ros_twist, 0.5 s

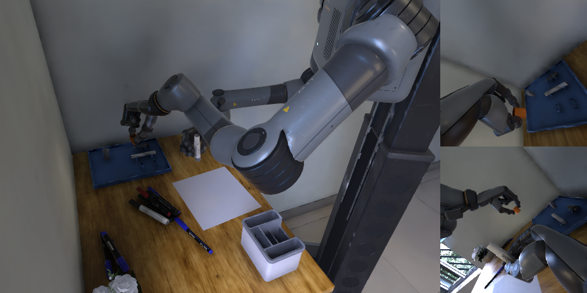R 437 6 92, -27 96 -10, 96 27 -5, 12, tips 17 31 123, 25 59 125, 6 60 124, -14 43 56. L 610 53 152, 37 23 -90, -79 59 -17, 6, tips 16 -31 123, 25 -61 125, 6 -45 64, -14 -42 57. Base. Camera 306 766 625, 6 -83 -56, -99 -11 5

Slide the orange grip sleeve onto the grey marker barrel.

right_twist: {linear: {x: 0.000, y: 0.000, z: 0.000}, angular: {x: 0.00, y: 0.00, z: 0.00}}
right_gripper: {position: 0.000}
right_thumb: {thumb_x: 0.001, thumb_y: 0.002, thumb_z: -0.002}
right_index: {index_x: 0.000, index_y: 0.000, index_z: 0.000}
right_middle: {middle_x: 0.000, middle_y: 0.000, middle_z: 0.000}
right_ring: {ring_x: 0.000, ring_y: 0.000, ring_z: 0.000}
left_twist: {linear: {x: -0.199, y: -0.015, z: 0.096}, angular: {x: -0.32, y: 0.25, z: 0.24}}
left_gripper: {position: 0.000}
left_thumb: {thumb_x: 0.000, thumb_y: 0.000, thumb_z: 0.000}
left_index: {index_x: 0.000, index_y: 0.000, index_z: 0.000}
left_middle: {middle_x: 0.000, middle_y: 0.000, middle_z: 0.000}
left_ring: {ring_x: 0.000, ring_y: 0.000, ring_z: 0.000}
cmd_vel: {linear: {x: 0.000, y: 0.000}, angular: {z: 0.000}}
